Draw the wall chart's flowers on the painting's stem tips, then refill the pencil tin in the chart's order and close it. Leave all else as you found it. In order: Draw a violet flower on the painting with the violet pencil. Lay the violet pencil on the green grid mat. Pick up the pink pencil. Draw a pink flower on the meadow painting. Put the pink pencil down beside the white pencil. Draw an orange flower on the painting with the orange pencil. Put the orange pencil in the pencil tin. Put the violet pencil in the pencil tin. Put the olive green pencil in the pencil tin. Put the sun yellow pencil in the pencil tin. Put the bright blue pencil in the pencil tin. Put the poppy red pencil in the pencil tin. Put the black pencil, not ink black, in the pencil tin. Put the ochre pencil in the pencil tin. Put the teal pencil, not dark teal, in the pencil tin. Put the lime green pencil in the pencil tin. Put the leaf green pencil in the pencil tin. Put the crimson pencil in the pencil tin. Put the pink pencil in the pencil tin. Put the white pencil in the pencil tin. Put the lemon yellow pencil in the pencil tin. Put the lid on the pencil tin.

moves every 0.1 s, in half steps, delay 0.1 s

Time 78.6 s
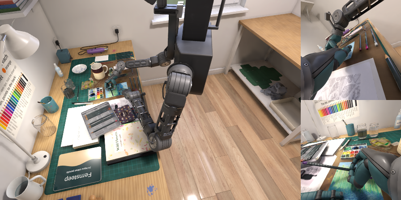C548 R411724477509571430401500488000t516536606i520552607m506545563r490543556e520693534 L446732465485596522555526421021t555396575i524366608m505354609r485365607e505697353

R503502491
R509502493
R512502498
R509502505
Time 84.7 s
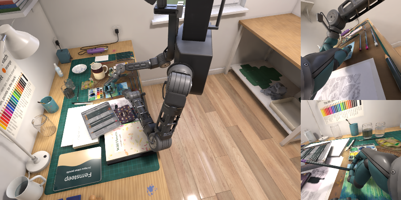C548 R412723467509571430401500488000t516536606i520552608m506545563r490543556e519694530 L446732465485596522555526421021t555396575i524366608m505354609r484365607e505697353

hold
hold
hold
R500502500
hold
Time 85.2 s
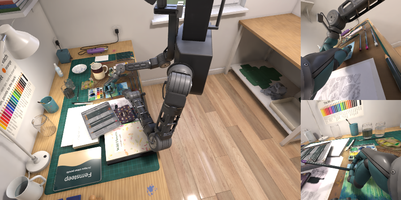C548 R412724467509571430401500488000t516536606i520552608m506545563r490543556e519694530 L446732465485596522555526421021t555396575i524366608m505354609r484365607e505697353

R502502498
R505502495
R506502499
R506502501
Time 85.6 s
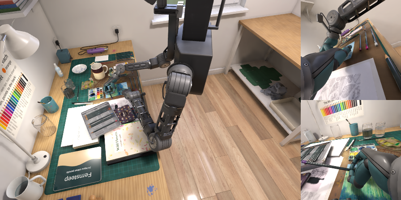C548 R412724467509571430401500488000t516536606i520552608m506545563r490543556e519694530 L446732465485596522555526421021t555396575i524366608m505354609r485365607e505697353

R503502504
R500502502
R498502500
R499502496
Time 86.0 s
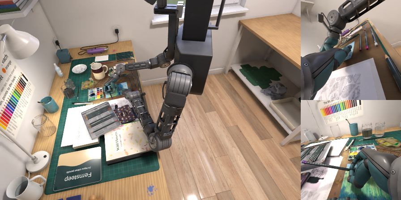C548 R412724468509571430401500488000t516536606i520552608m506545563r490543556e519694530 L446732465485596522555526421021t555396575i524366608m505354609r484365607e505697353

R503502493
R505502495
R508502499
R507500503
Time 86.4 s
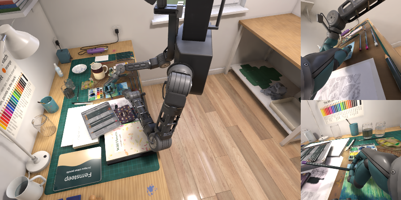C548 R412724467509571430401500488000t516536606i520552608m506545563r490543556e519694530 L446732465485596522555526421021t555396575i524366608m505354609r485365607e505697353

R503502504
R498502502
R498500498
R497500496
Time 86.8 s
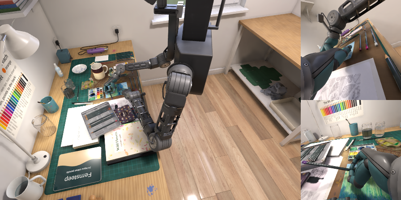C548 R412724468509571430401500488000t516536606i520552608m506545563r490543556e519694530 L446732465485596522555526421021t555396575i524366608m505354609r485365607e505697353

R503502493
R507502493
R510502498
R507502505
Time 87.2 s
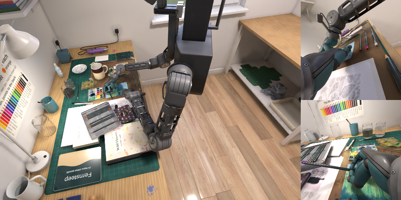C548 R412724467509571430401500488000t516536606i520552608m506545563r490543556e519694530 L446732465485596522555526421021t555396575i524366608m505354609r485365607e505697353

R503502506
R499502504
R496500499
R497500494
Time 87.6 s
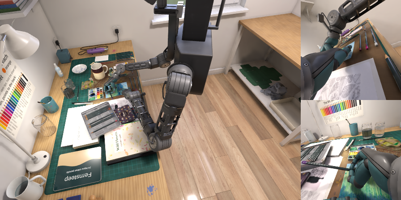C548 R412724468509571430401500488000t516536606i520552608m506545563r490543556e519694531 L446732465485596522555526421021t555396575i524366608m505354609r484365607e505697353

R503502491
R507502493
R508502497
R505502503
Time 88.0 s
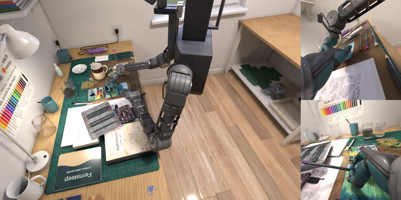C548 R412724467509571430401500488000t516536606i520552608m506545563r490543556e519694530 L446732465485596522555526421021t555396575i524366608m505354609r485365607e505697353

hold
hold
hold
R500502498
R497502496
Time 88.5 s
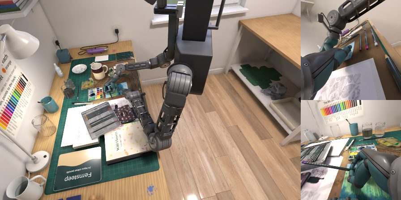C548 R412724467509571430401500488000t516536606i520552608m506545563r490543556e519694530 L446732465485596522555526421021t555396575i524366608m505354609r485365607e505697353

R501502496
R507502495
R510502498
R509502503
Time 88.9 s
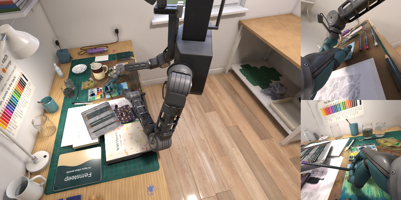C548 R412724467509571430401500488000t515536606i520552608m506545563r490543556e519694530 L446732465485596522555526421021t555396575i524366608m505354609r485365607e505697353

R503502508
R497502505
R494502499
R497502492
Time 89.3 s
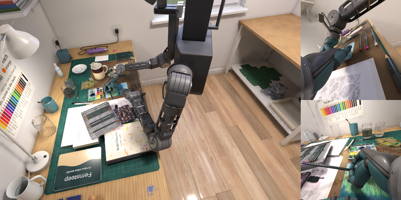C548 R412724468509571430401500488000t516536606i520552608m506545563r490543556e519694530 L446732465485596522555526421021t555396575i524366608m505354609r485365607e505697353

R503502491
R509500495
R512502498
R509502505
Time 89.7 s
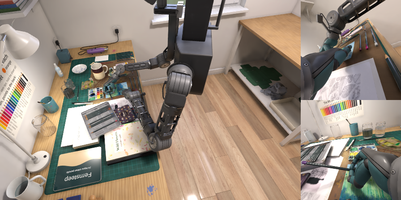C548 R412724467509571430401500488000t516536606i520552608m506545563r490543556e520694530 L446732465485596522555526421021t555396575i524366608m505354609r485365607e505697353

R501502508
R497502507
R494502499
R495500493
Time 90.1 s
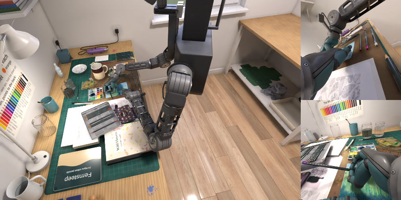C548 R412724468509571430401500488000t516536606i520552608m506545563r490543556e519694530 L446732465485596522555526421021t555396575i524366608m505354609r484365607e505697353

R502500490
R511502490
R514502498
R511502506
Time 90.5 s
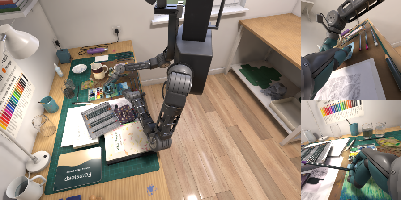C548 R412724466509571430401500488000t515536606i520552608m506545563r490543556e520694530 L446732465485596522555526421021t555396575i524366608m505354609r485365607e505697353

R502502510
R495502507
R492500499
R495502491
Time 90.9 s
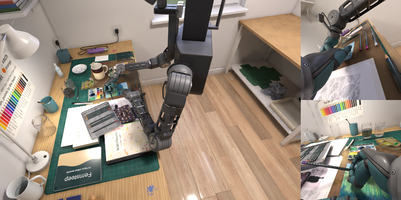C548 R411724468509571430401500488000t516536606i520552608m506545563r490543556e519694531 L446732465485596522555526421021t555396575i524366608m505354609r484365607e505697353

R502502488
R511502490
R514502500
R511502506
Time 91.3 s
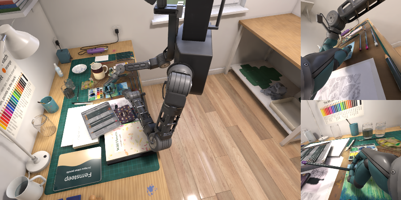C548 R412724466509571430401500488000t515536606i520552608m506545563r490543556e520694530 L446732465485596522555526421021t555396575i524366608m505354609r485365607e505697353

R504502510
R495502507
R490502500
R493500491
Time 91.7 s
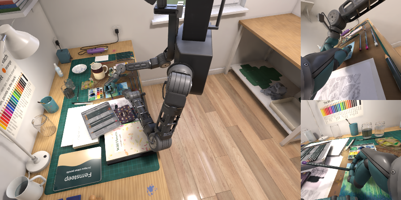C548 R412724468509571430401500488000t516536606i520552608m506545563r490543556e519694530 L446732465485596522555526421021t555396575i524366608m505354609r485365607e505697353

R502500488
R513502490
R516502498
R513502506
